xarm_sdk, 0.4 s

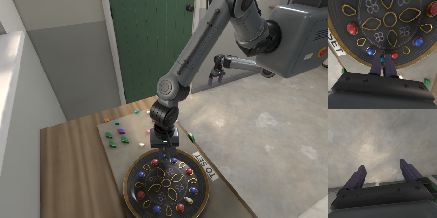R 529 -81 577, 0 0 -100, 0 100 0, 94. L -90 721 831, 1 0 -100, 39 92 0, 13. Base. Camera -474 922 1410, 68 -36 -64, -47 -88 -1
right.set_servo_cartesian([528.5, -81.1, 577.0, -180.0, 0.0, -180.0])
right.set_gripper_position(850)
left.set_servo_cartesian([-90.2, 721.1, 831.2, 179.9, 0.3, 156.8])
left.set_gripper_position(119)
base.move(0.0, 0.0, 0.0)

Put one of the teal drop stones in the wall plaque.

left.set_servo_cartesian([-89.9, 721.9, 815.4, 179.9, -0.1, 156.7])
left.set_gripper_position(56)
base.move(0.1, -0.1, 0.0)
